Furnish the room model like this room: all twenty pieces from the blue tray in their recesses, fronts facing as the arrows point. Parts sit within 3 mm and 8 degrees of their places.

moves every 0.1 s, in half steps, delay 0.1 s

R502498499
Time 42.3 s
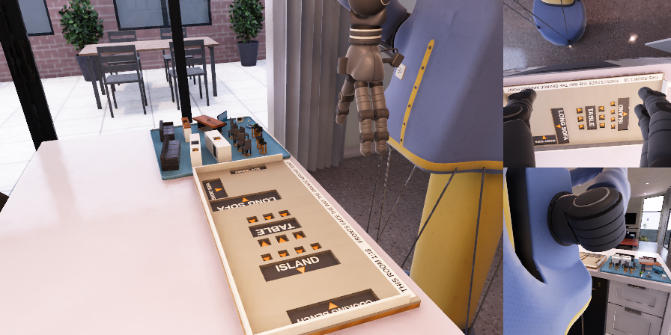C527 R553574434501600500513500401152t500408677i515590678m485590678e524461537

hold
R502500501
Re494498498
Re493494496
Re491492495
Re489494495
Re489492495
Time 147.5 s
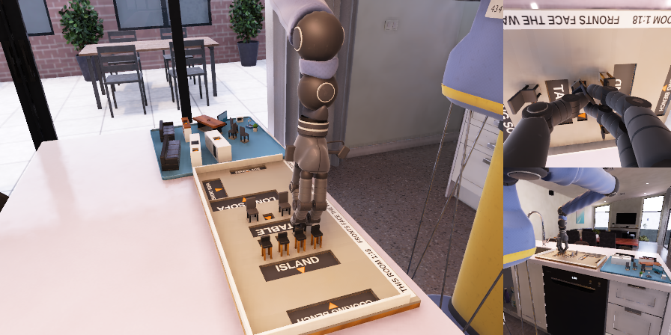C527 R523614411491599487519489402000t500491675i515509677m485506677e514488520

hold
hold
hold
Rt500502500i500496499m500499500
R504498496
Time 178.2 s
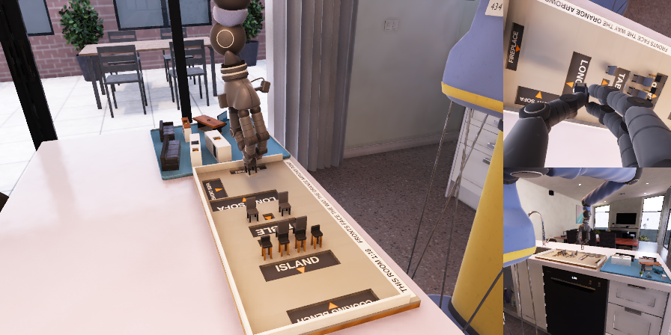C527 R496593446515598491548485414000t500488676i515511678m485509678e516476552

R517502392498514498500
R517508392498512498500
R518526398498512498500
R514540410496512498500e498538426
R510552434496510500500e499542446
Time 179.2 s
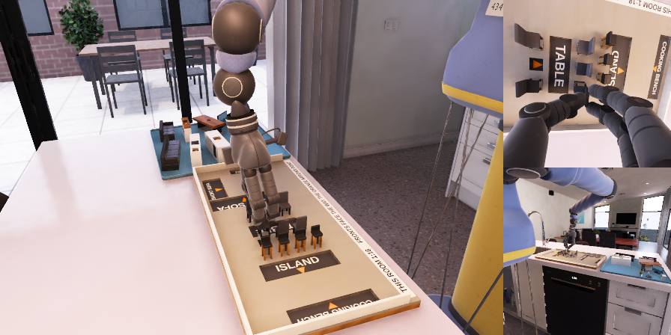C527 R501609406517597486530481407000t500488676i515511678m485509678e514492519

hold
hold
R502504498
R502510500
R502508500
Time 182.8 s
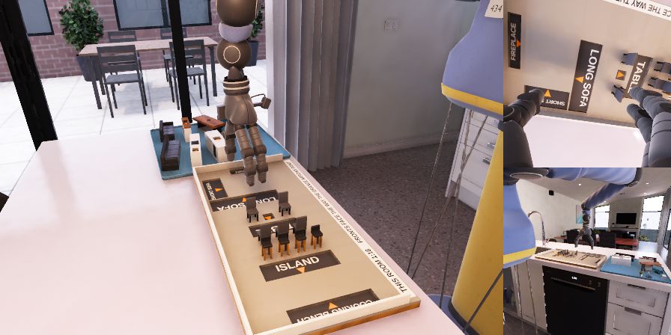C527 R490602454503600494542493410142t500417677i515581678m485582679e516479554

R475498607504494502500t500496500i500503500e518492580
R475496607504494502500e520490574
R474496605502494500500e522496574
R474498605502494500500e524500571
R475498607502494502500e526500569
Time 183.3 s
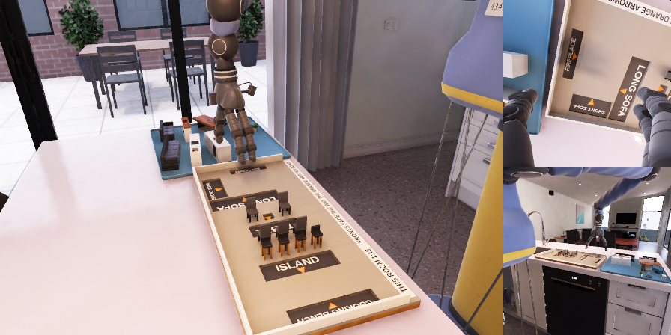C527 R483602483503600495547494412152t500411677i515588678m485588678e522477577

R475496607502494502500e528502569
R473496607502494502500e528504563
R473496607502494500500e529500561
R475496607502494500500
R475496609504494502500
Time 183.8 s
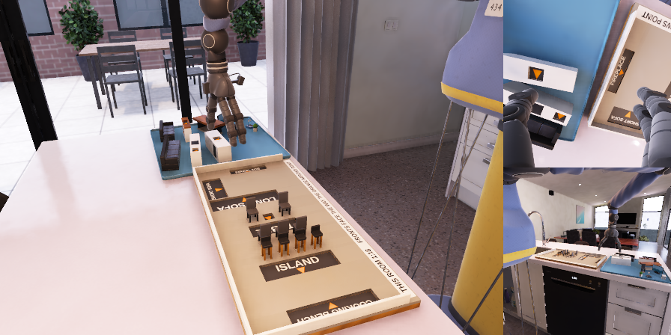C527 R475602513503600496553495415152t500411677i515588678m485588678e530476596

R475496605504494502500
R475498607502494502500e529500547
R475498607502494502500
R475496607502494502500
R475496607502494502500
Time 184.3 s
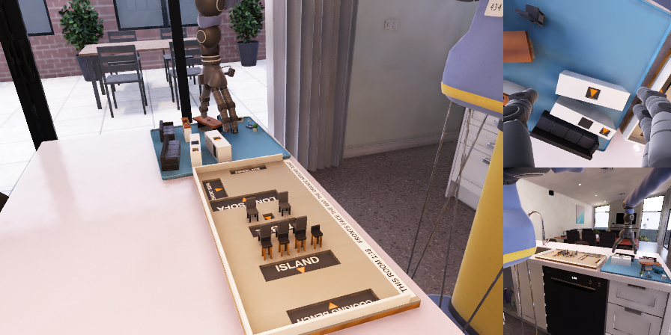C527 R467602542502600497558497419152t500411677i515588678m485588678e539476612

R474496605502494502500e523504531
R475498607504494502500
R474502605504494502500
R476510603502494502500
R478518593502494502500e508514514
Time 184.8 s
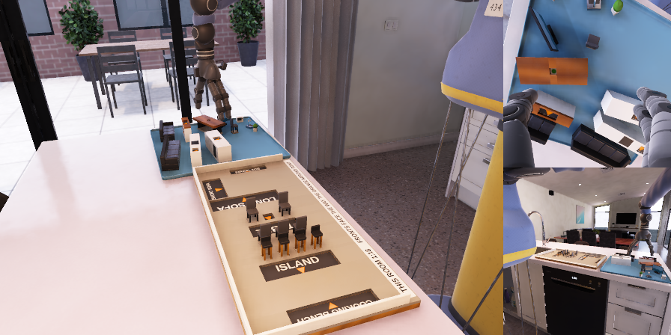C527 R460603571501600498563498422152t500411677i515588678m485588678e547477622

R482528574502496502500e502522508
R489532544502496502500e498534504
R499532522e496538502
R500520508
hold
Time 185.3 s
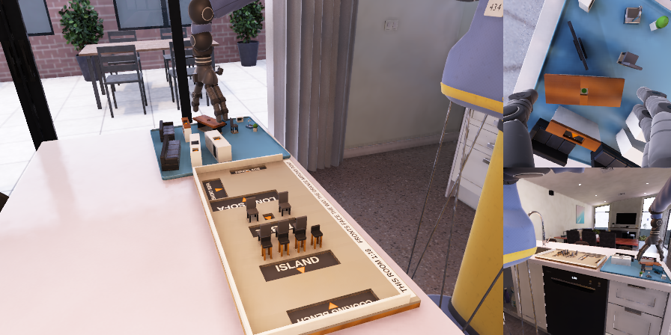C527 R456611586501600499565499424152t500411677i515588678m485588678e549484626

hold
R504496498
hold
R502502498
R500508500
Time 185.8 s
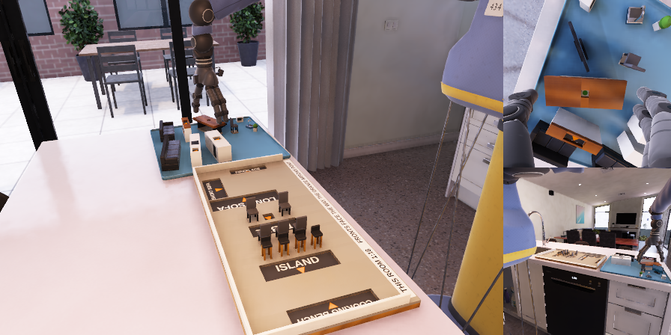C527 R456612586500600499565499424152t500411677i515588678m485588678e549485626

R502514502
R502520500
R502520498
R502514498
R504506500
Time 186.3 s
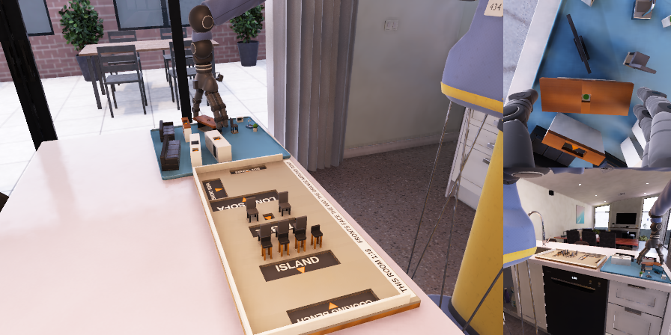C527 R455617586501600499565499424152t500411677i515588678m485588678e548487625

hold
hold
Rt500504500i500495500m500495500
Rt500505500m500494500
Ri500495500
Rt500503500i500495500m500495500
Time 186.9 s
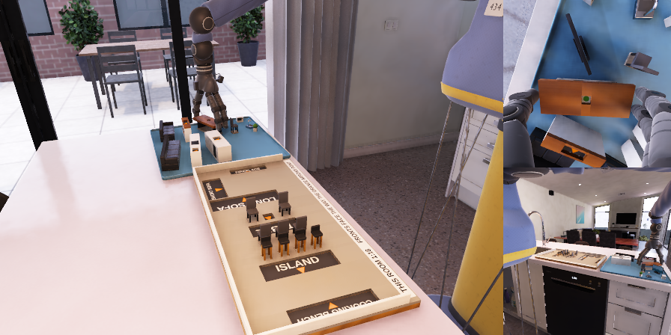C527 R455618587500600499565499424145t500415677i515583678m485582678e548487625

Rt500503500i500495500m500495500
Rt500503500i500495500m500495500
Rt500498500i500499500m500500501
Rt500506502i500496501m500495501
Rt500514504i500490503m500489503
Rt500521504i500486503m500484503
Ri500486503
Rt500520503i500485502m500484502
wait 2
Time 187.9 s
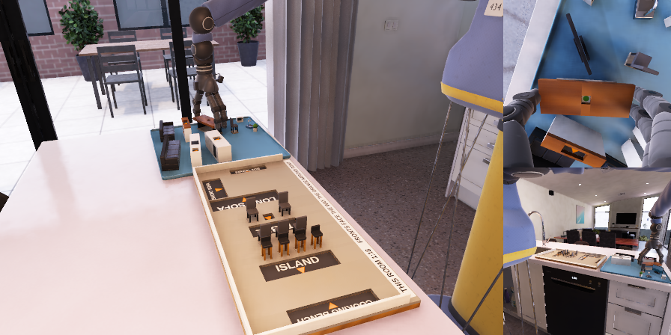C527 R455618587500600499565499424137t500418677i515577679m485577678e548487625

hold
R504476498
R504450498
R506422494500496500500
R508404484500492500500e504462498
R517410456502488500500
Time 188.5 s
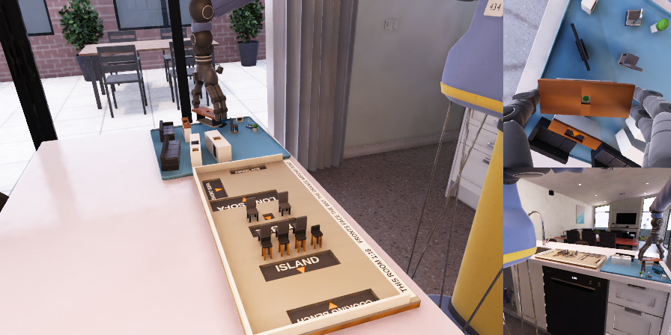C527 R456607586500600499567499426137t500418677i515577678m485577678e550484627

R524426427502484498500
R530450407502480498500
R534472399502480498500e475484469
R537484393502480498500e471486463
R537490393500480498500e469488459
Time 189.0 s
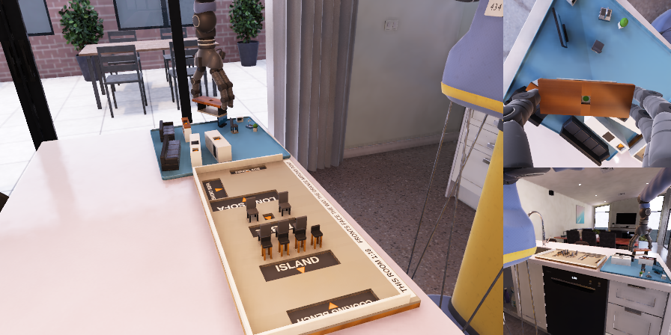C527 R463593564500600501578500437137t500418677i515577678m485577678e548476624

R538496395500480498500e469494459
R537496393500480500500e467494455
R537498395500482500500e465494449
R537498393500482498500
R537496393500480498500
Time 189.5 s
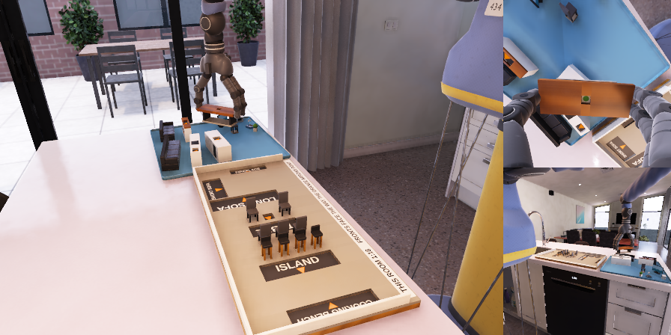C527 R472593536501600502588501453137t500418677i515577678m485577678e540472612

R537496393500480500500
R537496395500480500500e467492439
R537496393500480500500e464490429
R537496393500480500500e466494429
R537496393500480500500e466498423
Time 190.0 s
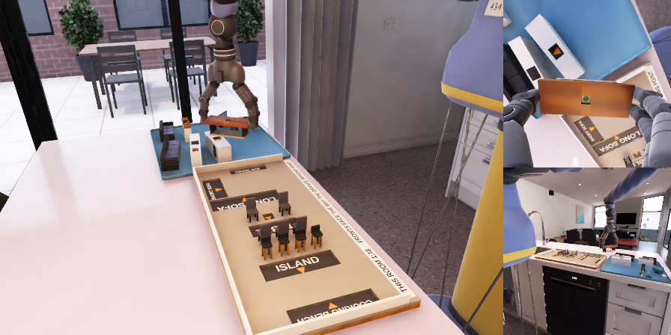C527 R481593507500600503595501470137t500418677i515577678m485577678e531469595

R537496393500480500500e468498421
R537498393500480500500e470498417
R537498393500480500500e472500415
R536496395500482500500e474502413
R537496393500482500500e478498413
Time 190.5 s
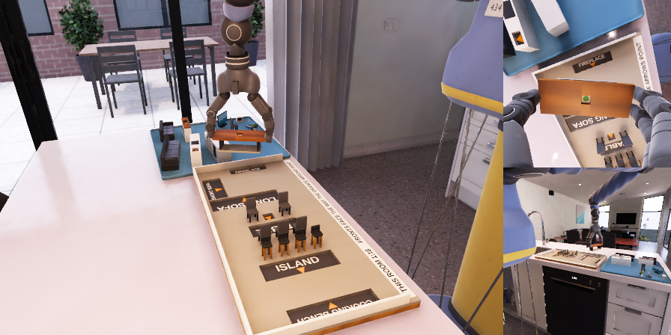C527 R490593479500600504599501488137t500418677i515577678m485577678e522467573

R537496393500480500500
R539496393500480500500e488482398
R538496395500480500500e495466390
R537496393500480500500e497476392
R539500393500480500500
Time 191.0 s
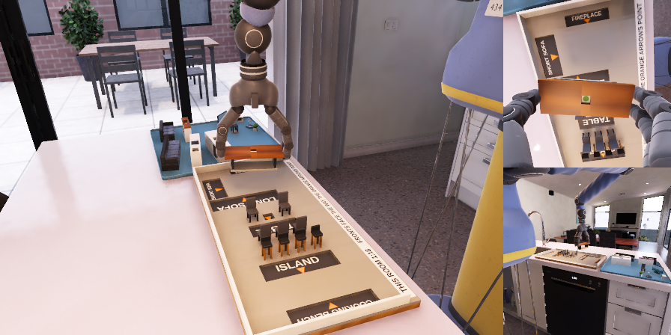C527 R500592450499600505600501507137t500418677i515577678m485577678e518462545

R538506395500480502500
R536514399500480502500
R532532409500482502500
R526552425500484500500e500536420
R517566456500488500500
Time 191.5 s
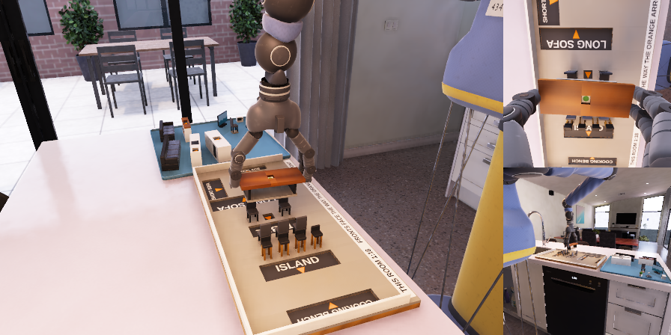C527 R508598424497600506597501524137t500418677i515577678m485577678e518464518

R508564486
R504552500e488558502
R502534502
R502516500
hold
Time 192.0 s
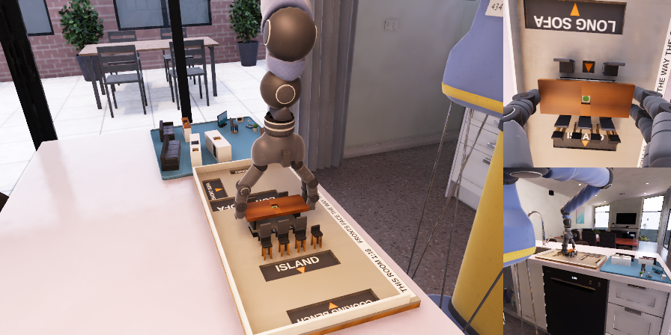C527 R509613421497600506596501528137t500418677i515577678m485577678e517476511

hold
hold
R504504502
R504508502502500502500
R504508500
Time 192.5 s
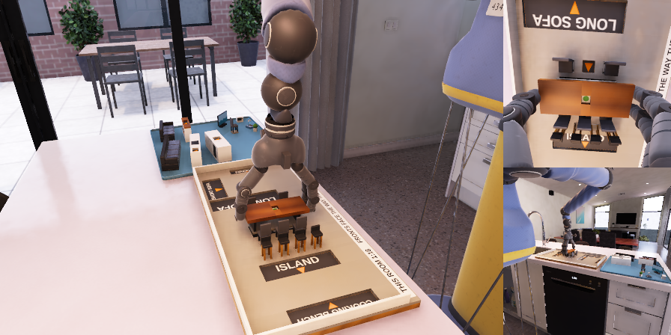C527 R510614421497600506596501528137t500418677i515577678m485577678e517476511

R504504498
R508500496
R510498496
R508498496
R506500498498500498500
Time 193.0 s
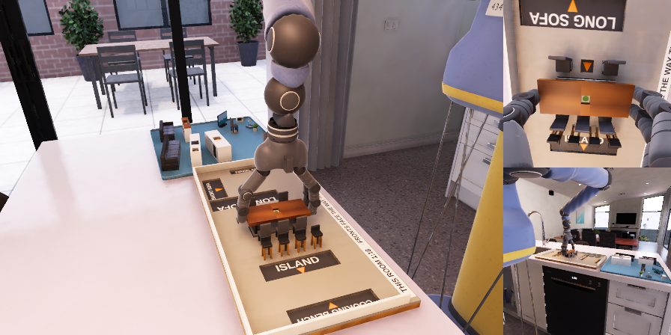C527 R510615420496600507596502528137t500417677i515577679m485577678e517477509

R504502500496500496500
R500504504494500494500
R498506504492500494500
R498506504492500494500
hold
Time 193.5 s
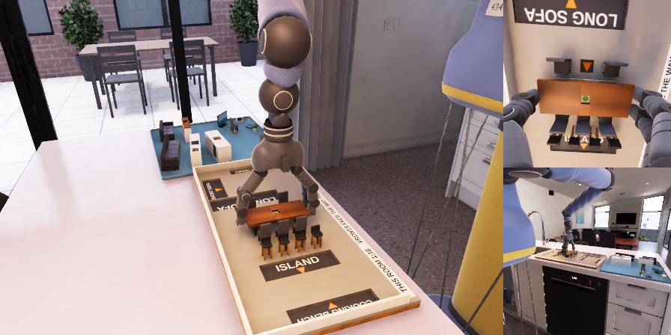C527 R510616421500600502596500528137t500417677i515577678m485577678e516479514

hold
R502498498
hold
hold
hold
hold
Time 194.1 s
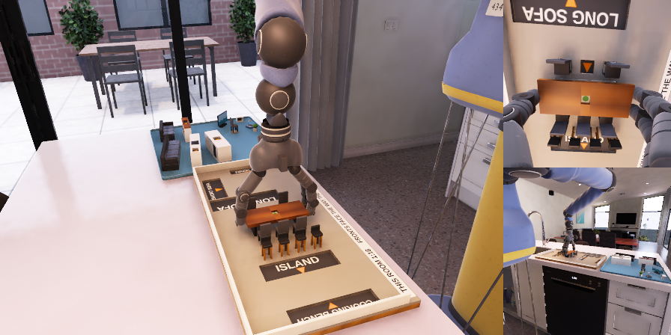C527 R510616421501600501596499528137t500417677i515577678m485577678e515480516

R504500500
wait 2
Rt500516503i500490502m500488502
Rt500505502i500497501m500496501
Rt500499500i500501500m500501500
Rt500498500i500502500m500502500
Rt500497500i500503500m500503500
Rt500497500i500504500m500504500
R502498498t500496500i500506500m500506500
Rt500499500m500505500
